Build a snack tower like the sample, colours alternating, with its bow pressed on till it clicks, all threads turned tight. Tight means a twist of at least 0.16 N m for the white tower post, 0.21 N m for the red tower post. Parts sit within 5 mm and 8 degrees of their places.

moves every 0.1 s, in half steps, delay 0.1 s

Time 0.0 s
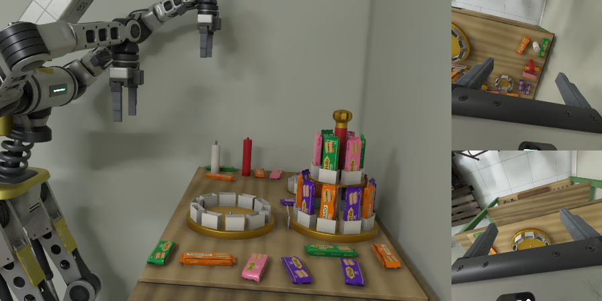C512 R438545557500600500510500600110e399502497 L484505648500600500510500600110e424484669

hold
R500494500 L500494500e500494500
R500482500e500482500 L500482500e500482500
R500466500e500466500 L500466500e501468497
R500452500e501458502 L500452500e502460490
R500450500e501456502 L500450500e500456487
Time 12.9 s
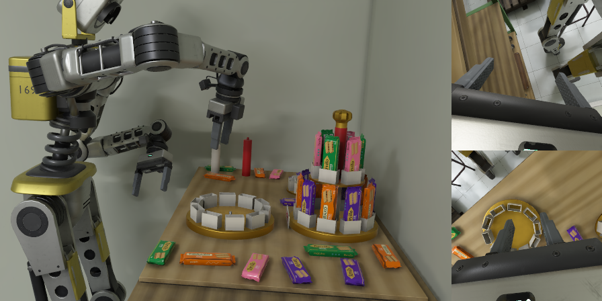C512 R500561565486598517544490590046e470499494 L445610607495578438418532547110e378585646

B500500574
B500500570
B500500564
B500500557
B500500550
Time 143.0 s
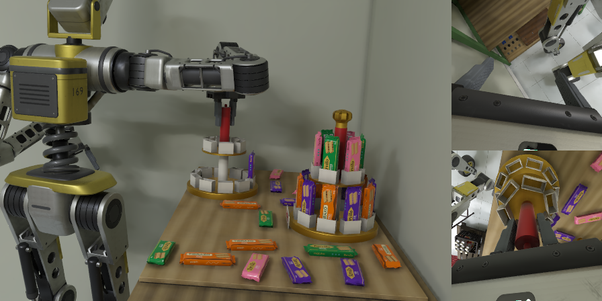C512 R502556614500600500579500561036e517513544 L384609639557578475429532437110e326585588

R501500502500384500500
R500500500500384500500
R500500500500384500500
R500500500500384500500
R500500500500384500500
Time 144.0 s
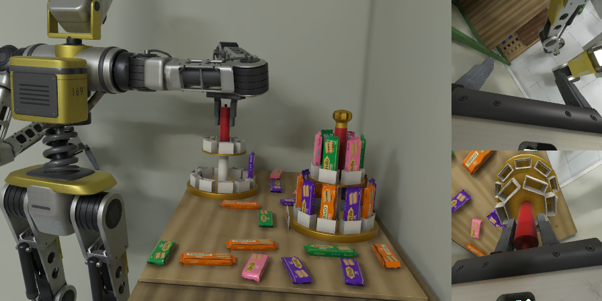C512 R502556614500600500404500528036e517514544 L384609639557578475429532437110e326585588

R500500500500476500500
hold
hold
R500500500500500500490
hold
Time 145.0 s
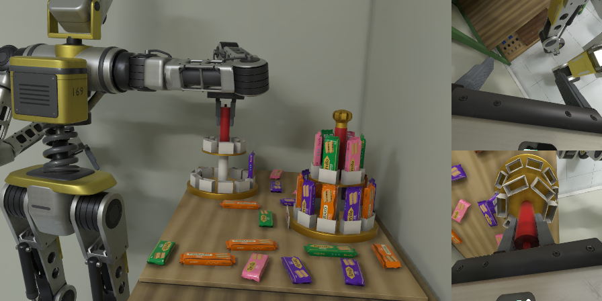C512 R502556614500600500401500514029e517514544 L384609639557578475429532437110e326585588

R498500501500614500500
R498500501500616500500
R498500501500616500500e504504503
R498502501500616500500
R498502501500616500500
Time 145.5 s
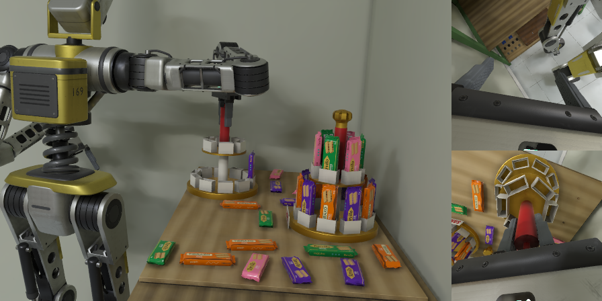C512 R502556614500600500466500594029e517514545 L384609639557578475429532437110e326585588

R498500501501616502500
R498502501501616502500
R498502501500616500500
R498502501501616502500
R498502501501618502500e503504501
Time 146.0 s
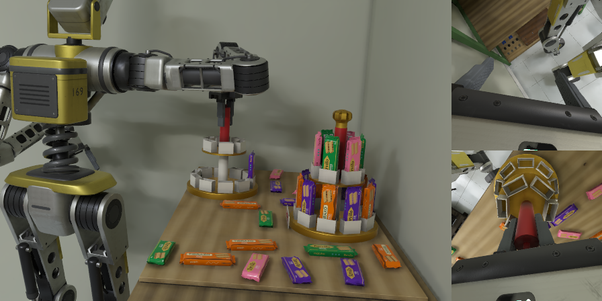C512 R502556614500600500568500574029e517513545 L384609639557578475429532437110e326585588

R498502501500618500500
R498502501501616502500
R498502501500616500500
R498502501500616500500
R498502501500616500500
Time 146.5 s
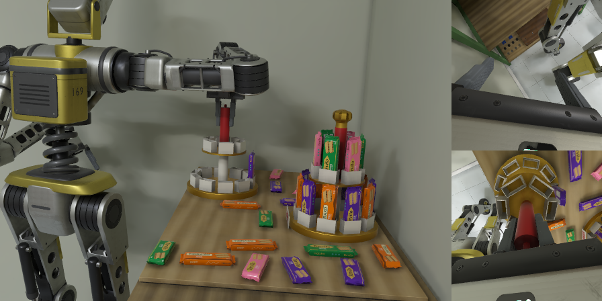C512 R502556614500600500596500473029e517514545 L384609639557578475429532437110e326585588

R498502501500616500500
R498502501500616500500e503504501
R498502501500618500500
R498502501500618500500
R498502501500616500500
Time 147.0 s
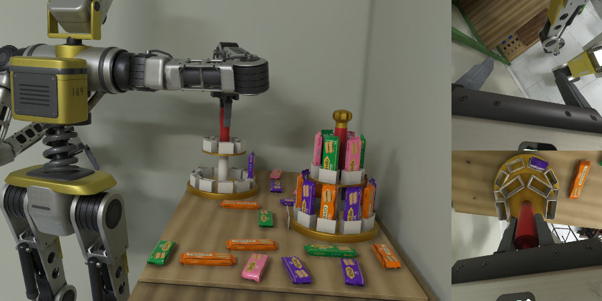C512 R502556614500600500519500402029e517514545 L384609639557578475429532437110e326585588

R500502500500616500500
R500502500500616500500
R500502500500616500500e503504501
R500502500500590500500
R498502501500544500500
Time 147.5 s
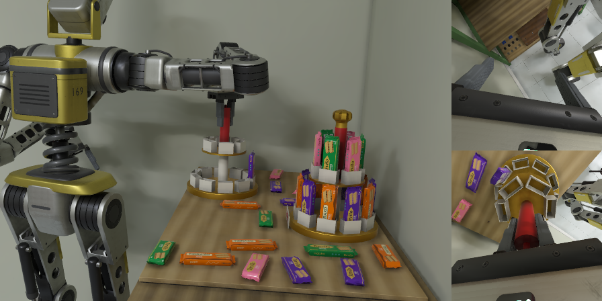C512 R502556614500600500423500436029e517513544 L384609639557578475429532437110e326585588

hold
hold
R500500500500500500510
R500500500500500500507
hold
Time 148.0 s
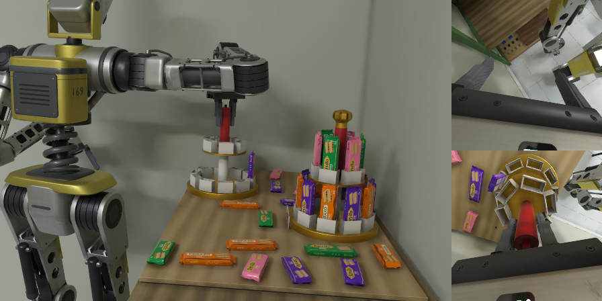C512 R502556614500600500416500446039e517514544 L384609639557578475429532437110e326585588

hold
R500500500500490500500
R500500500500450500500
R500500500500408500500
R500500500500388500500
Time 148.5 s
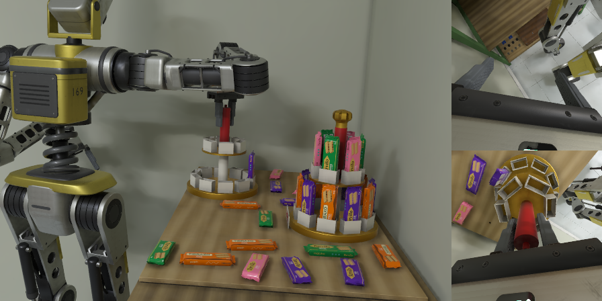C512 R502556614500600500433500426036e517513544 L384609639557578475429532437110e326585588

R500500500500384500500
R500500500500384500500
R500500500500384500500
R500500500500384500500e501506502 Le500498500
R500500500500384500500
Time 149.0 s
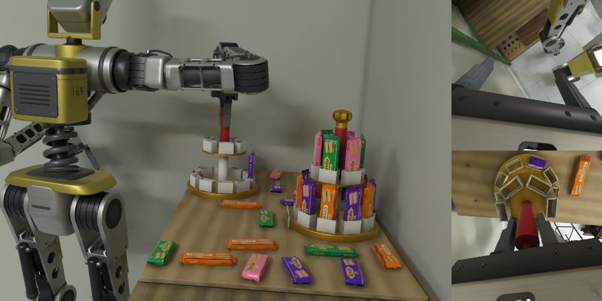C512 R502556614500600500535500406036e517513544 L384609639557578475429532437110e326585588

R500500500500384500500
R500502500500384500500
R500500500500384500500
R500500500500384500500
R500500500500384500500
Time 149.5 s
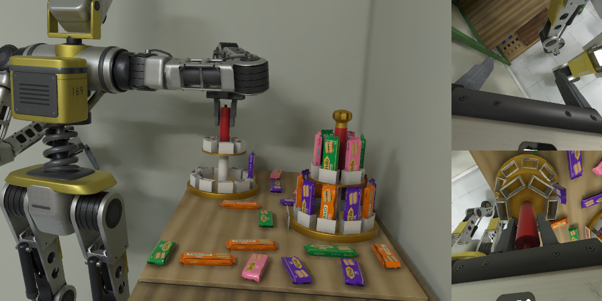C512 R502556614500600500599500488036e517514545 L384609639557578475429532437110e326584588

R500500500501384502500
R500500500501384502500e502506499
R500500500500384500500
R500500500500382500500
R500500500500382500500
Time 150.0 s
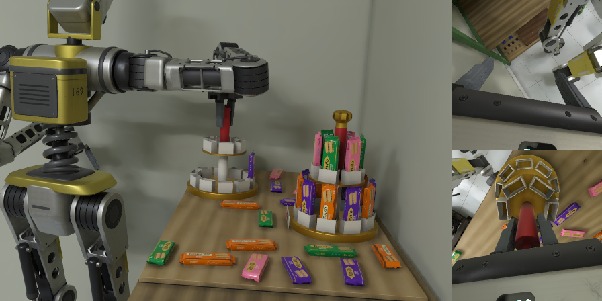C512 R502556614500600500555500583036e517514545 L384609639557578475429532437110e326585588

R500500500500384500500
R500500500500384500500
R500500500500384500500
R500500500500384500500
R500500500500384500500e501506502 Le500498500
